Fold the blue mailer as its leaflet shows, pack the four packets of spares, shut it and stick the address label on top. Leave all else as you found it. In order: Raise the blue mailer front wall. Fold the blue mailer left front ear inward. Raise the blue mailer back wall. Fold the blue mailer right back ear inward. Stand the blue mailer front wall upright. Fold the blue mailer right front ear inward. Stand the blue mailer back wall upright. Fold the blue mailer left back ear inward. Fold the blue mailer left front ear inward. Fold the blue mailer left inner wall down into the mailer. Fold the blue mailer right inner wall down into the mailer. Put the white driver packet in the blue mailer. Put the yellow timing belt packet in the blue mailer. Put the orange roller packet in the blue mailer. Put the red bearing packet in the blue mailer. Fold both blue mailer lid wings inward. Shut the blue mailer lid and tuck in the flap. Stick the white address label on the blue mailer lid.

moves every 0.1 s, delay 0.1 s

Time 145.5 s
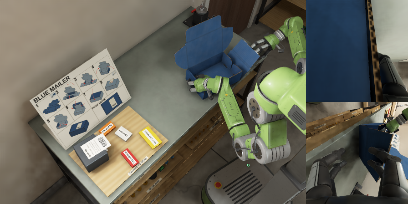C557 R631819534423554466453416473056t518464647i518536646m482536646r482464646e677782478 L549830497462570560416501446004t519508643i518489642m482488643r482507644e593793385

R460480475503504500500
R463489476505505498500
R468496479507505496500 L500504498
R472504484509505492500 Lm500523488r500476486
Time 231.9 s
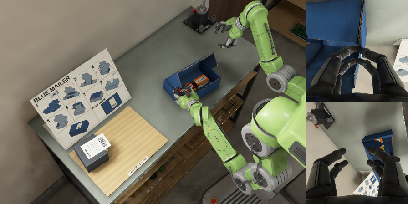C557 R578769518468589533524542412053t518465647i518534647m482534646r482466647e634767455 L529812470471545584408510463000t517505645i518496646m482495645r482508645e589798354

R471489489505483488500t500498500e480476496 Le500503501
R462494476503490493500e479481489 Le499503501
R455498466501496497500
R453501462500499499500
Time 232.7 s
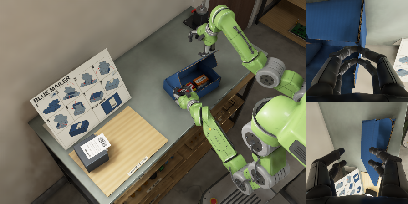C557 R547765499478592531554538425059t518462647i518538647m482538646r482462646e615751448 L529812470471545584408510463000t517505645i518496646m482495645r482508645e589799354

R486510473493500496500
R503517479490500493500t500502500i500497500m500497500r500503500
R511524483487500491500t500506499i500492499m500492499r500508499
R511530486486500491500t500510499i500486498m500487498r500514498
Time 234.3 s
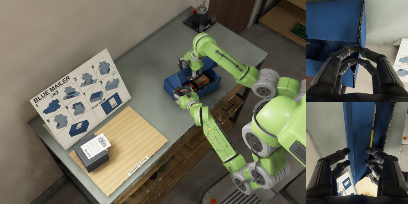C557 R538794488483596524556529422036t518476646i518528646m482527646r482475646e614762443 L529812470471545584407510463000t517505645i518496646m482494645r482507645e589799354

hold
L501500500t501480488i500533478m500527483r500472483
L501495498499501500500t501487493i500523486m500519489r500480489
L504490489t501500498i500504495m500503497r500495497
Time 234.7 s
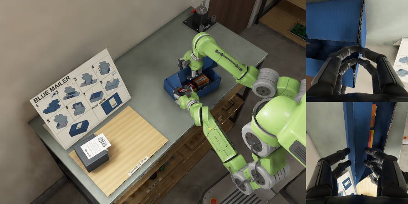C557 R538794488483596524556529422033t518477646i518526646m482525646r482477645e614762443 L529812470471546584408510463000t517505645i518496646m482494645r482508645e589799354

L507485478500501500500t501510501i500490500m500491501r500507501
L507482471498500500500t501510502i500488501m500490502r500509502
Rt500502499i500498500m500495499r500503499 L501483470493499500500t500505502i500493502m500494502r500508503
Rt500503499i500497500m500494499r500505499 L482485471481495501500t500506501i500492501m500493501r500507501
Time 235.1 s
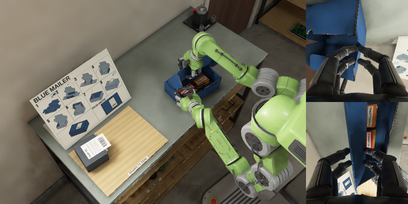C557 R538794488483596524556529422031t518477646i518523645m482524646r482478645e614762443 L531807463472547584407509464007t518513646i518490646m482488646r482511645e593797350

R502502499502500501500t500505498i500496499m500493498r500508498 L462487471469491503500t500503500i500496500m500497500r500503500
R506511493510500507500t500509498i500491498m500489497r500513497 L448489471466487506500t500504500i500495500m500497500r500504500
R511520485518500513500t500510498i500491498m500488497r500514496 L444494471469485509500i500498500m500499500r500502500
R515526480523500517500i500491497m500488497 L444496470471485510500t500502500i500497500m500498500r500502500e471488536
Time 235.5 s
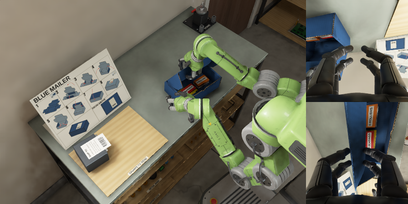C557 R538795488480594529554535424026t518478645i518521645m482521645r482480645e617766441 L518802450462571560412491454019t518518647i518483647m482482647r482517647e585795361

R515528480524500517500t500506498i500492497m500489497r500510497 L445497469472485511500t500502500m500498500r500502500
R513528483521500515500t500506498i500492497m500490496r500510497 L445498470472484511500t500502500i500498500m500498500r500502500
R510525487515499511500t500503499i500497499m500495498r500506498 L444500472472484511500t500502500i500498500m500498500r500502500
R508516490503499502500t500501500i500501501m500499500r500501500 L442502473471484512500
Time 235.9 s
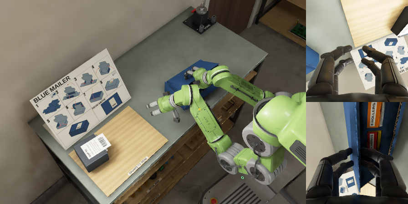C557 R543805481461573555542568440015t518483644i518514643m482515644r482485644e637785428 L494802437443579520426459447024t518520647i518480647m482480647r482520647e574791374

R507507491490500493500t500499501i500502501m500502501r500499501 L443505472472485512500t500502500i500498500m500498500r500502500
R506500492483500487500t500498500i500502500m500503500r500499500 L444510471472486511500
R505498492480500485500t500501499m500500499r500502499 L446515472473486511500i500498500m500498500r500502500
R505496493477500484500t500502499i500499499m500499499r500502499 L452517474476487511500t500501500i500499500
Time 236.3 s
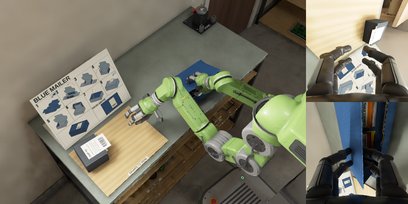C557 R546809477464579550546561436022t518480646i518518644m482519645r482481645e638785427 L470805424432569477444430455028t518522647i518478647m482478647r482522647e562788386

R505496494476500483500t500500499i500501499m500500499r500501499 L460515479480490509500
R506502494478500483500t500492500i500508500m500508500r500493500 L476509487488494506500
R507512493481500486500t500486500i500515501m500514500r500487501 L492502495495498503500
R506520494486500490500t500485501i500515501m500514500r500486502 L501499499
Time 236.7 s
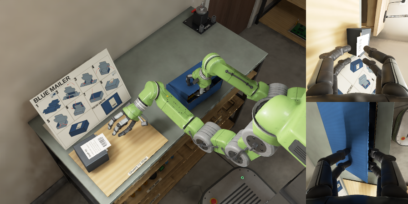C557 R548809474484596522556527422032t518476645i518524645m482525646r482476645e626774435 L453810415431551449459414470030t518523647i518477647m482477647r482523647e552785393

R505522496492500494500t500490501i500512501m500510500r500487502
R503516499t500498501i500505501r500489502
Rt500502501i500499501m500499501
Rt500503500i500496500m500496500
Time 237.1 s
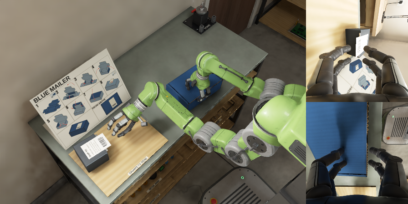C557 R550816472494599509558511419061t518462646i518539646m482539646r482464646e623772437 L453810415430550449460413471030t518523647i518477647m482477647r482523647e552785393

Rm500496501r500494502
Rt500505499i500495499m500495499r500504500
Rt500509498i500489498m500489498r500513499
Rt500499500i500500501m500498500r500502500
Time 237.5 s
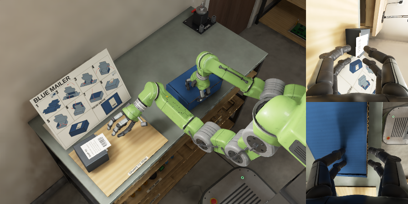C557 R550816472493599509558511420053t518466646i518535646m482536647r482463646e623772437 L453810415430550449460413471030t518523647i518477647m482477647r482523647e552785393

Ri500501501r500502501 L500499501
Rt500495501r500500501
L501499500
Rr500500501
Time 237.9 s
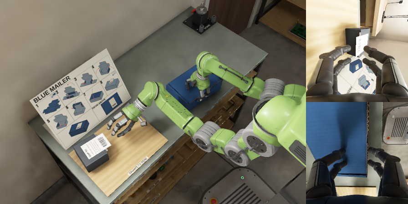C557 R550816472493599509558511419054t518465646i518535647m482536647r482465646e623772437 L453810415430550449460413471030t518523647i518477647m482477647r482523647e552785393

Rm500497500
R502495502498503500500t500502500i500496499r500503500 L496503496t500499500i500501500m500501500r500499500
R504483505495509500500t500506499i500491498m500491499r500508499 L488510490
R507477514490518501500t500509498i500486497m500486497r500514497 L483513486t500498499i500503499m500503499r500498499
R510483522484528502500t500511498i500485497m500485497r500515497 L484510486t500494498i500509497m500509497r500492497
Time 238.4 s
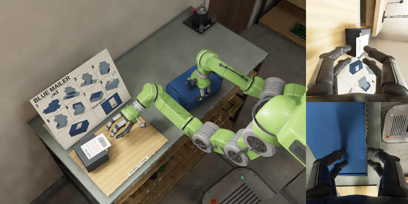C557 R550814473494600506554509416049t518467646i518532646m482534647r482468646e623770438 L450812413430550449460413471029t518522647i518478647m482477647r482523647e551785393

R513492528480535503500t500510498i500487497m500487497r500513497 L488508488500501500500t500495500i500505500m500505500r500495500
R514494531479537503500t500500502i500503502m500502502r500497502 L489505490
R514494531479537503500t500500502i500503503m500502503r500497503 L492503493t500497501i500502501m500502501r500499501
R514494530480537503500t500498501i500502502m500502502r500497502 Lt500496500i500504500m500504500r500496500
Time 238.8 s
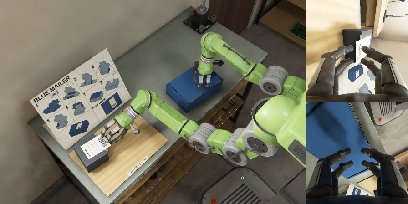C557 R554809483488598485511486402024t518478644i518518644m482519644r482482643e624762448 L444817408430550449459413471018t518517646i518483646m482483646r482517646e548785391

R514495530480537503500t500504499i500492499m500493499r500507499 Lt500495500i500505500m500505500r500496500
R514496529480537503500t500503501i500497501m500497501r500503501 Lt500495500i500504500m500505500r500496500
R514495529480537503500t500508501i500497501m500496501r500503501 Lt500495500i500504500m500505500r500496500
R514495529479537503500t500503501i500498501m500497501r500502501 L501499499t500495500i500504500m500505500r500496500
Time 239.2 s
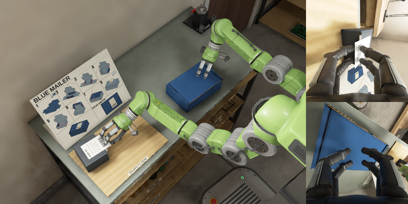C557 R559807495471590467462458417023t518479646i518517645m482519646r482482645e629757458 L443817408430550449459413471009t518512647i518487646m482487647r482514646e548784391

R511496523484528502500t500505500i500496500m500495500r500504500 Lt500495500i500504500m500505500r500496500
R506498511492514501500t500503499i500494498m500494498r500505499 Lt500495500i500504500m500505500r500496500
Rt500508497i500489496m500489496r500511496 Lt500501500i500505500m500505500r500496500
Rt500501500i500499500m500498500r500501500 Lt500501500i500505500m500500499r500496501
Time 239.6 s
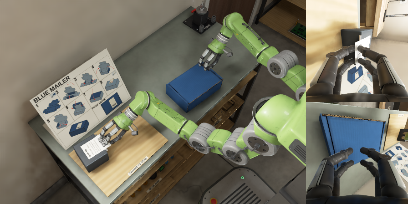C557 R563805504455581463437441449014t518484646i518515646m482515646r482485646e635756463 L443817408430550449459413471001t518508647i518491647m482492647r482510646e547784391

Rt500503499i500495499m500495499r500505499 Lt500497499i500502499m500502499r500499500
R501500499t500497502i500505502m500505502r500496502 Lt500491497i500507496m500509496r500493496
Lt500486494i500514492m500517492r500486492
R503499499 Lt500485492i500520489m500522489r500482490
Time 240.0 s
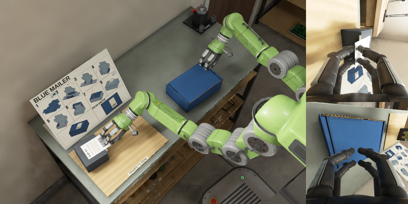C557 R562805504455581463437441449006t518488645i518510645m482510645r482489645e635756463 L443817408430550449459413471000t518507647i518492647m482492647r482508647e548784391

Rr500498501 Li500519490
Lt500486493
Lm500519490r500484492
hold
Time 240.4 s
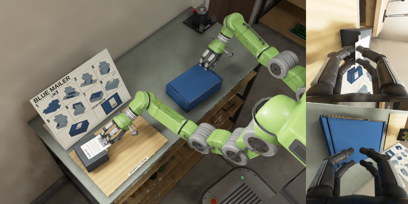C557 R563805504455581463437441449012t518486647i518514646m482514646r482486647e635756463 L443816407430550449460413471000t518506646i518494646m482494646r482506645e547784391

L502499500
L504492501
L506483502
L507474504
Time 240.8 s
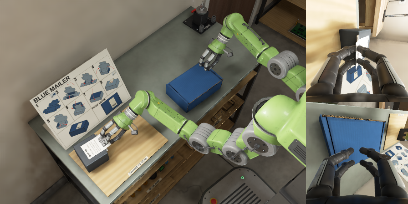C557 R563805504455581463437442449012t518486647i518514646m482514646r482486647e635756463 L443815407430550449459413471000t518506646i518495646m482495646r482506645e548784391

L508467504
L507463504
L509462505500500500500
L520464512500505500500
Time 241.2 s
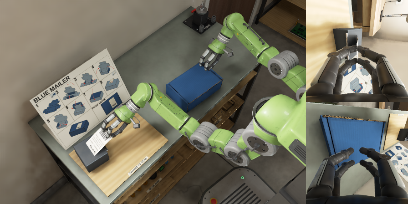C557 R563805504455581463437441449012t518486647i518514646m482514646r482486647e635756463 L446801410429550450459413471000t518506646i518495646m482496646r482507645e548783392

L534472521500511500500
L545484528500516500500
L551494531500518500500
L553500533500519500500
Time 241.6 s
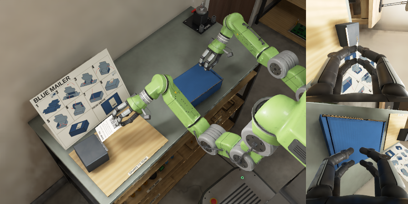C557 R563805504455581463437441449012t518486647i518514646m482514646r482486647e635756463 L460792419422550463455414478000t518506646i518495646m482496646r482507645e557785390

L553501534500520501500
L551502533500520500500e529513483
L551502533500520500500e525511482
L551502533500520500500e522508483
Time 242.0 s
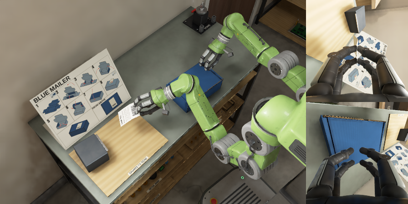C557 R563805504455581463437441449012t518486647i518514646m482514646r482486647e635756463 L481792434414550486451413492000t518506646i518495646m482496646r482507645e571790382

L552501533500521500500e519504484
R505499502 L552501533500521500500e515504484
R508499504 L552501533500521500500e512503486
R509499506500501500500 L552502533500520500500e510503489
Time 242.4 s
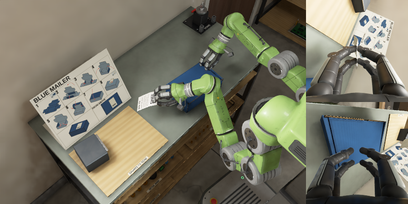C557 R564805504455581463437441449012t518486647i518514646m482514646r482486647e635756463 L502792448414549511451413507000t518506646i518495646m482496646r482507645e579793375

R509500506 L551502534500520499500
R506500504 L551502534500521499500
L551501534500521500500
L551501533501521500500
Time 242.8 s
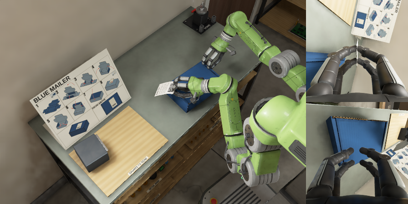C557 R567805507454581463437441450012t518486647i518514646m482514646r482486647e636756464 L524793463421550535455413521000t518506646i518495646m482496646r482507645e582794371

L550501533501521499500
L551502533500521499500
L548502532500520500500
L531501520500513500500
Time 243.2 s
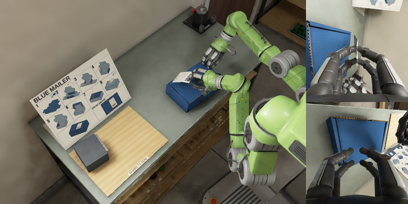C557 R567805507455581463437441449012t518486647i518514646m482514646r482486647e636756464 L545794477434550556462413533000t518506646i518495646m482496646r482507645e584793371

L513500508
L502500501
hold
hold
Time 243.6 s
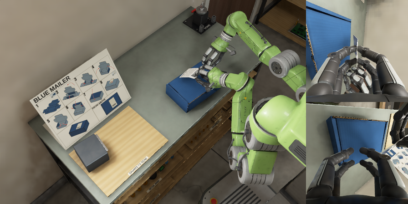C557 R567805507455581463437441449012t518486647i518514646m482514646r482486647e636756464 L550794481438550561465413535000t518506646i518495646m482496646r482507645e585793372

hold
L500500498
R500498499
L500500498
Lt500486493i500516492m500517491r500483491
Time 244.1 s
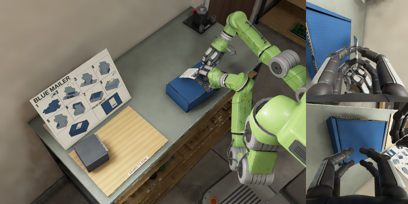C557 R567805507454581463437441449012t518486647i518514646m482514646r482486647e636756464 L550794481438550561465413535000t518506646i518495646m482496646r482507645e585793372

hold
hold
L514501508500506500500
L526504516500511500500
L523512513501509500500
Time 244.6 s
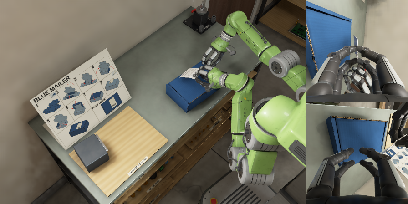C557 R567805507455581463437441449012t518486647i518514646m482514646r482486647e636756464 L552794482440550563466413537000t518505646i518494646m482495646r482506645e585793372

L513519504
L506521497
L505520494500501499500
L504518493498501498500
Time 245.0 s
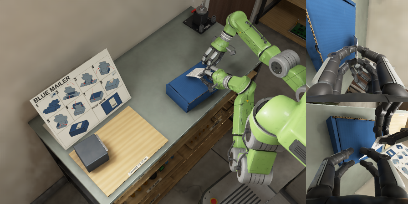C557 R567805507454581463437441449012t518486647i518514646m482514646r482486647e636756464 L559801485445550567469413539000t518505646i518494646m482495646r482506645e585795371

L504517494496500497500
L502517496492500493500
L501516499489500491500
L500509500491500493500
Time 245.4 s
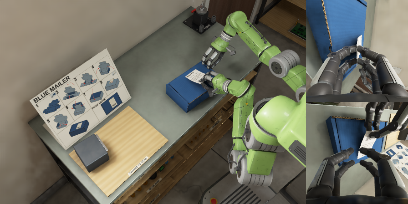C557 R567805506455581463437441449012t518486647i518514646m482514646r482486647e636756464 L560809483448556564464417544000t518505646i518494646m482495646r482506645e585795369

L500503499
hold
hold
hold
